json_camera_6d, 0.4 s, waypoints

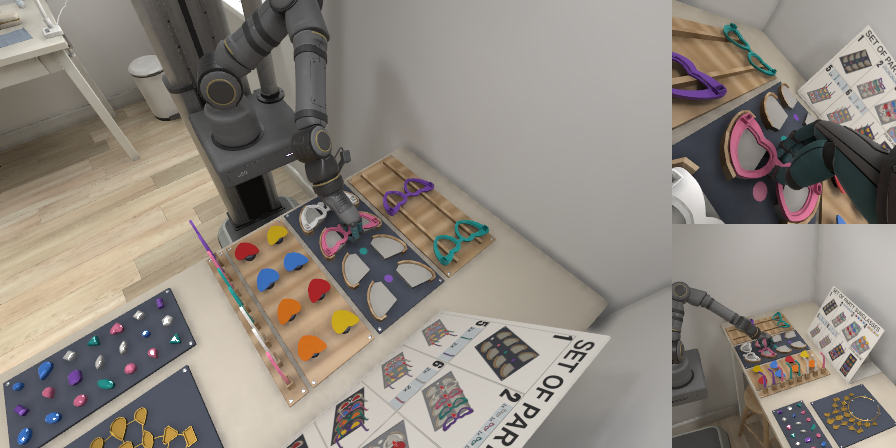R 28 17 711, 3 58 81, 58 65 -49, 11, tips 12 31 104, 20 54 105, 6 55 105. Base. Camera 1434, -2 -57 -82
{"arm": {"position": [0.028, 0.017, 0.711], "rotation": [0.815, -0.483, 0.321, 0.579, 0.654, -0.487], "gripper": 0.011, "thumb": [0.012, 0.031, 0.104], "index": [0.020, 0.054, 0.105], "middle": [0.006, 0.055, 0.105]}, "base": [0.000, 0.000, 0.000]}

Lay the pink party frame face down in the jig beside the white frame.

{"arm": {"position": [0.056, 0.004, 0.689], "rotation": [0.814, -0.483, 0.321, 0.580, 0.654, -0.486], "gripper": 0.033, "thumb": [0.012, 0.017, 0.104], "index": [0.020, 0.060, 0.105], "middle": [0.005, 0.061, 0.105]}, "base": [0.000, 0.000, 0.000]}
